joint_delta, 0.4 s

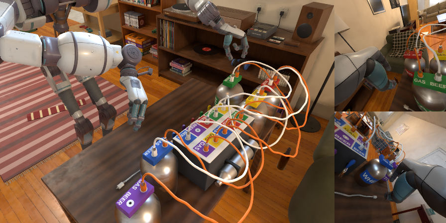R joints 116 36 -112 110 37 -101 98, 746 -195 227, 10 -43 -90, 88 -38 28, 24, tips 21 27 153, 22 89 155, 9 55 93. L joints 131 63 -122 102 42 -59 102, 821 456 284, 28 -4 -96, -75 -63 -20, 24, tips 22 -28 153, 22 -89 155, 9 -54 93. Torso joints 479. Base. Camera 1249 -584 781, -51 59 -63, 76 65 -1

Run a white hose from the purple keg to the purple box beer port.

R509503424486478511379501t500500500i500500500m500500500 L450526503485501607321500t499501500i500500500m500500500 B500500500
